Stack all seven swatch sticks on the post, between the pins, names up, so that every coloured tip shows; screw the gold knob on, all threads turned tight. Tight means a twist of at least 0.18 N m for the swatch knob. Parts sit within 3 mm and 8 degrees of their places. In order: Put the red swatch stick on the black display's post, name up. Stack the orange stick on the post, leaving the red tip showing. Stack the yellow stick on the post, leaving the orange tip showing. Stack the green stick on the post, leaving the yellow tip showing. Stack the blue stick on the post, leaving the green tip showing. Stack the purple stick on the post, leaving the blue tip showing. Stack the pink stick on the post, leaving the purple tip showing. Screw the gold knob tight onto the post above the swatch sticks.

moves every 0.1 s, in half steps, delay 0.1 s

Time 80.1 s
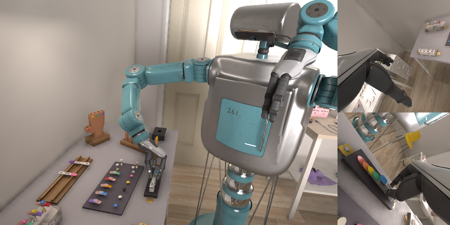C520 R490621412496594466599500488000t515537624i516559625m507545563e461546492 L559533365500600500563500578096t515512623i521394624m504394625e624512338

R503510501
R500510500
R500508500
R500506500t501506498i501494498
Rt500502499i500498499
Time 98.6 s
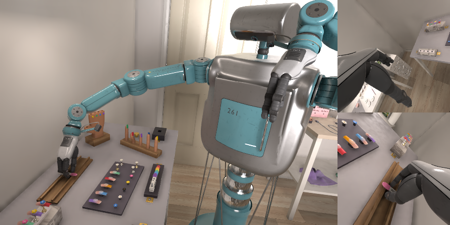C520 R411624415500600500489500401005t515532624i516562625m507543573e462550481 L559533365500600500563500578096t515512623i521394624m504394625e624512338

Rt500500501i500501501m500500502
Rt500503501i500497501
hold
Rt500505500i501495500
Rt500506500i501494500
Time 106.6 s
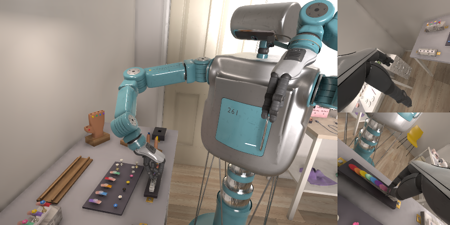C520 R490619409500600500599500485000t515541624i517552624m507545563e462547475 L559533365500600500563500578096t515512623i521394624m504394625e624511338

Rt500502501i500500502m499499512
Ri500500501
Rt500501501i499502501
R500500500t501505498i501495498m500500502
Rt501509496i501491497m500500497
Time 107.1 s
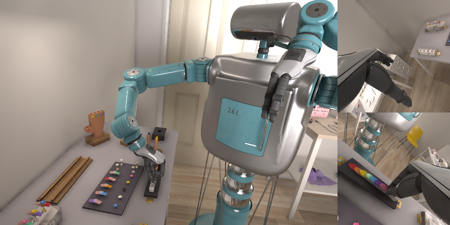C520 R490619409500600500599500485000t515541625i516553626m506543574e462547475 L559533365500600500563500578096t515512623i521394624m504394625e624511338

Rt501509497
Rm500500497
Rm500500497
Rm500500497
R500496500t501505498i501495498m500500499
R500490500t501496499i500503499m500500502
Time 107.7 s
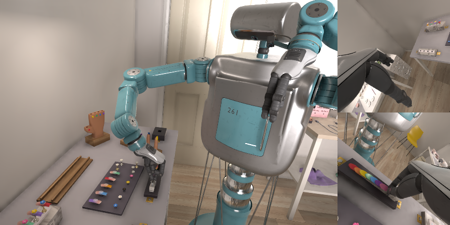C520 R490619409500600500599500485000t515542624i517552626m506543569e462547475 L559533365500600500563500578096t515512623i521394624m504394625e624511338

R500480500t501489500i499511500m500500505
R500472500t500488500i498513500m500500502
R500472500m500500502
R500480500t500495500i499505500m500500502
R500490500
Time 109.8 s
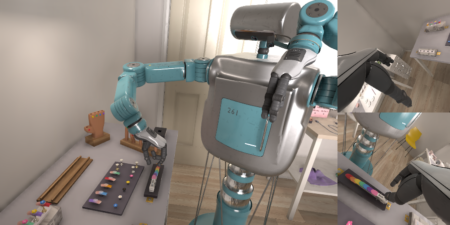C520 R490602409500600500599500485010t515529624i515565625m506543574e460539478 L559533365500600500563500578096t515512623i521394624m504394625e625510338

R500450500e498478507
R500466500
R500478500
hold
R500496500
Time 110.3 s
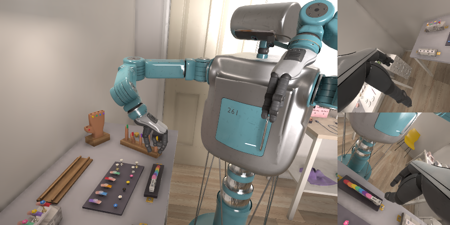C520 R490590409500600500599500485010t515529624i515565625m506543574e460534478 L559533365500600500563500578096t515512623i521394624m504394625e625510338

hold
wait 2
B500501497
B500503492
B501505486
B501507480
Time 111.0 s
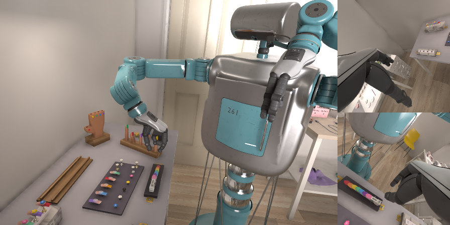C520 R489590410500600500599500484010t515529624i515565625m506543574e461534481 L558533365500600500564500577096t515512623i521394624m504394625e623510337

B501508474
B501510468
B502512463
B502514458
B502516453
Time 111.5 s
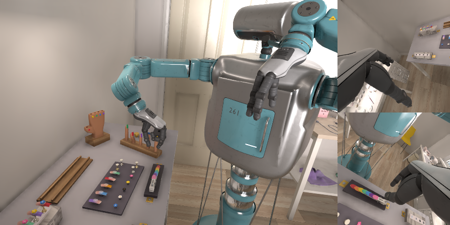C520 R488590419500600500596500472010t515529624i515565625m506543574e469534493 L550533366501600500573500569096t515512623i521394624m504394625e611510330

B503517448
B503518443
B503520439
B503521435
B504522432
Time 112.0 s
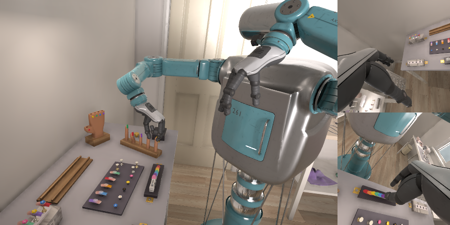C520 R487590434500600500588500452010t515529624i515565625m506543574e485534511 L537533369501600500586500552096t515512623i521394624m504394625e588510321

B504523428
B504525425
B505526423
B505526421
B505526419
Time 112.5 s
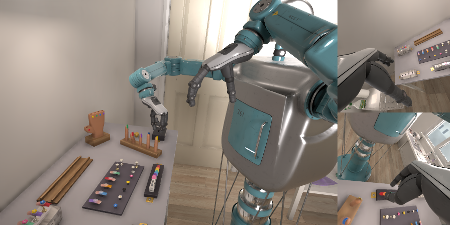C520 R491590452500600500573500432010t515529624i515565625m506543574e506534526 L523533376500600500596500528096t515512623i521394624m504394625e562510317

B505527417
B505527416
B505527416
B505527416
B505527416
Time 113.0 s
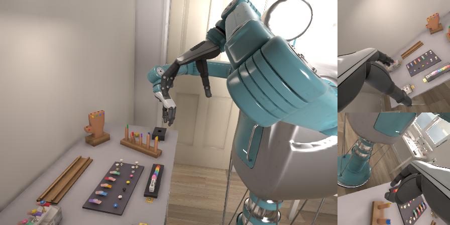C520 R502590472500600500548500412010t515529624i515565625m506543574e539534538 L508533390500600500600500497096t515512623i521394624m504394625e527510321

B505527416
B505527417
B505527419
B505526421
B504525423
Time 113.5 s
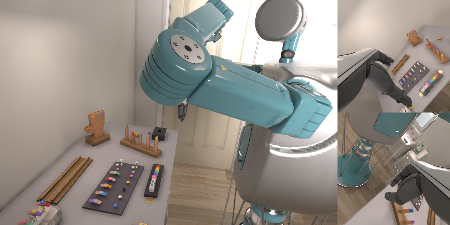C520 R520590489500600500515500401010t515529624i515565625m506543574e581534537 L498533410500600499593500463096t515512623i521394624m504394625e489510341

B504524426
B504523429
B504522433
B503521436
B503519440
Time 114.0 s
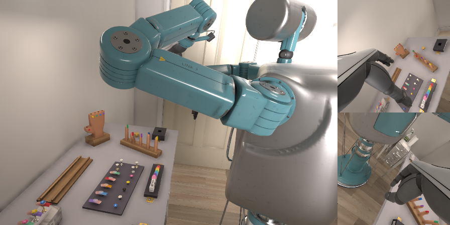C520 R538590497500600500487500401010t515529624i515565625m506543574e609534527 L495533427500600499579500439096t515512623i521394624m504394625e469510363

B503518445
B503517449
B502515454
B502513459
B502511465
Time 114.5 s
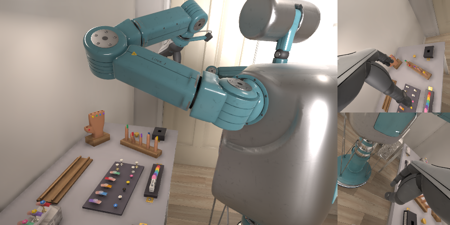C520 R552590500500600500468500405010t515529624i515565625m506543574e627534516 L496533440500600499565500424096t515512623i521394624m504394625e458510381

B501510470
B501508475
B501506481
B500504487
B500502493
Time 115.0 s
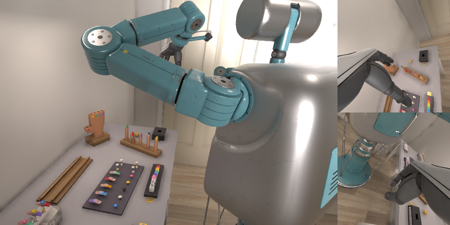C520 R559590501500600500459500409010t515529624i515565625m506543574e634534510 L498533446500600500558500418096t515512623i521394624m504394625e454510390

hold
hold
hold
hold
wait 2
Li501500500m501500500
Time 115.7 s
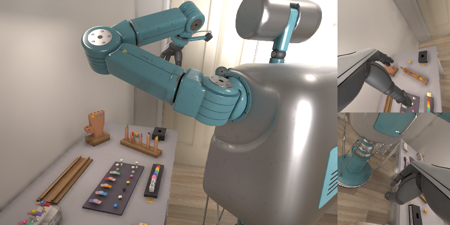C520 R560590501500600500458500409010t515529624i515565625m506543574e635534510 L498533446500600500557500418096t515512623i522395624m505394625e454510390

Li502500500
Lm502500500
Li502500500
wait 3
L497506505t500498501i500505501m500502500
L493516511t500493501i500511501m500508500e497500492
L487530523t500488501i500514501m500512500e497494484
L480540534502498499500t500487501i500512500m500512500e497496484
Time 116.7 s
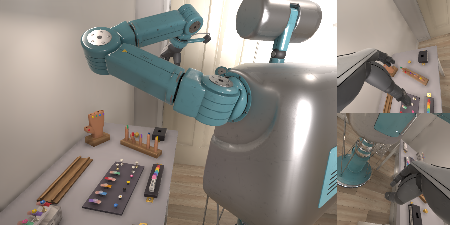C520 R560590501500600500458500409010t515529624i515565625m506543574e635534510 L497536449500600499557500418089t515507624i524405626m506401625e453510389

L471556546t500490501i500511500m500512500e494516494
L466570556500498500500i500511500m500512500
L463580561500496500500t500497498i500511500m500512500
L462582563t500493499i500511500m500512500
L461584566t500491500i500505500m500512500
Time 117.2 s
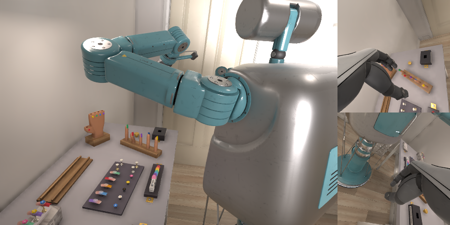C520 R560590501500600500458500409010t515529624i515565625m506543574e635534510 L489552462500600499559499419062t515496625i524420626m506417625e452516390

L461584566503498501500t500489500i500505500m500505500
L461584566503496501500t500489500i500503500m500505500
L461584566500496500500t500495500i500501500m501500500
L461584566t500495499i500505499m500506499
L461584566502498499500t500499500i500501500m500501500
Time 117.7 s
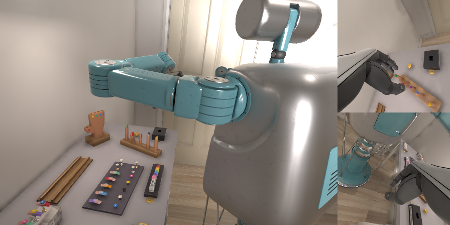C520 R560590501500600500458500409010t515529624i515565625m506543574e635534510 L478574479500600499561499421041t515483625i524427626m506426625e453529397

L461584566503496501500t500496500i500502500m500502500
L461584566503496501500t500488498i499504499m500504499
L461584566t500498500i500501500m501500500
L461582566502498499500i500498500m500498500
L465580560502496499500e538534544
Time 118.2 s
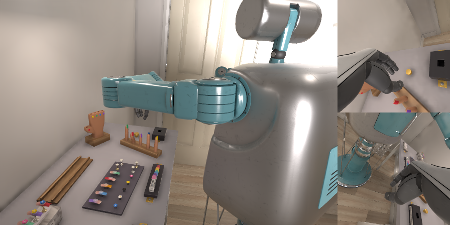C520 R560590501500600500458500409010t515529624i515565625m506543574e635534510 L466599498500600499563499422032t515476624i524430625m507429625e461543409

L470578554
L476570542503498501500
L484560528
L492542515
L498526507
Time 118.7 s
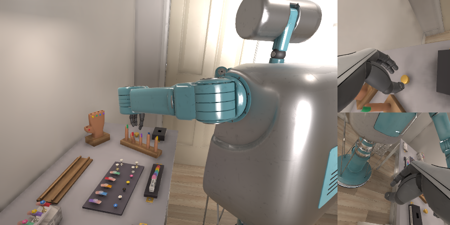C520 R560590501500600500458500409010t515529624i515565625m506543574e635534510 L461616507500600500564500423036t515478624i524427625m506427625e470551417

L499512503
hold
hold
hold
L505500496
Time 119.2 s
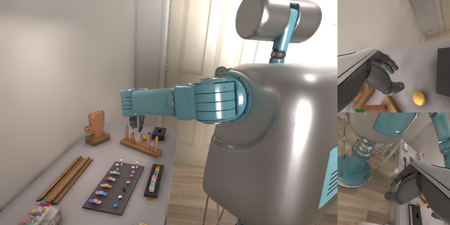C520 R560590501500600500458500409010t515529624i515565625m506543574e635534510 L461617507500600500564500423036t515478624i524427625m506427625e470552417

L513502489
L527504480
L537504471
L544508466e484500482
L542514467
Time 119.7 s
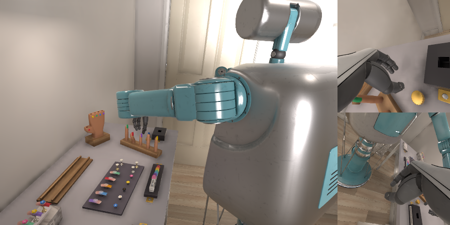C520 R560590501500600500458500409010t515529624i515565625m506543574e635534510 L467618503500600500564500423036t515478624i524427625m506427625e468553414

L530522477
L515530489
L505528496
L501524497
Lt501495500i500505500m500505500
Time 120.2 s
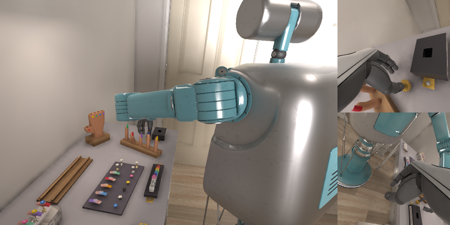C520 R560590500500600500458500409010t515529624i515565625m506543574e635534510 L472622499500600501564500423036t514478624i524427625m506427625e467555412

L499524498
hold
Li500505500m500505500
Li500505500
L497524499501498502500i500505500m500505500
